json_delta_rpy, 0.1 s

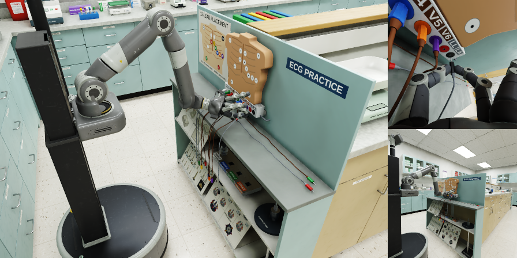R 705 -176 862, 78 -60 -17, -18 -48 86, 5, tips 0 -15 175, 30 126 156, 0 14 176, -30 126 155. Base. Camera 4 -1159 1580, 33 76 -56, 91 -42 -2

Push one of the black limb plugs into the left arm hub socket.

{"arm": {"position": {"x": 2.2, "y": 0.1, "z": 0.0}, "rotation": {"roll": 0.1, "pitch": -0.2, "yaw": 0.0}, "grip": 0.00}}
